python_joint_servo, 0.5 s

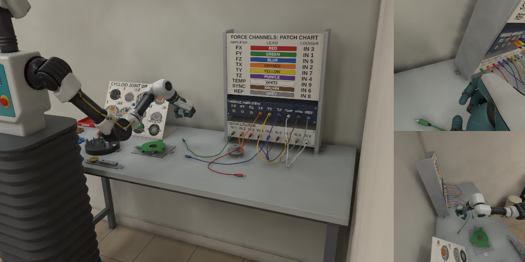R joints 26 21 88 0 -80 56, 569 -414 149, 23 18 -96, 59 -81 -1, 10, tips 17 29 106, 18 64 108, 6 43 74, -10 40 66, -22 39 60. Torso joints 439. Base. Camera -926 -1201 736, 84 41 -36, 42 -91 -5
arm.servo_j([0.452, 0.361, 1.542, 0.004, -1.396, 0.986])
arm.gripper.move(0.010)
arm.move_thumb(0.017, 0.029, 0.106)
arm.move_index(0.018, 0.064, 0.108)
arm.move_middle(0.006, 0.043, 0.074)
arm.move_ring(-0.010, 0.040, 0.066)
arm.move_little(-0.022, 0.039, 0.060)
torso.move(0.439)
base.move(0.000, 0.000, 0.000)

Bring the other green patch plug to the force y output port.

arm.servo_j([0.475, 0.250, 1.210, -0.079, -1.066, 0.904])
arm.move_index(0.018, 0.064, 0.107)
arm.move_middle(0.006, 0.043, 0.073)
arm.move_ring(-0.010, 0.041, 0.066)
arm.move_little(-0.021, 0.039, 0.060)
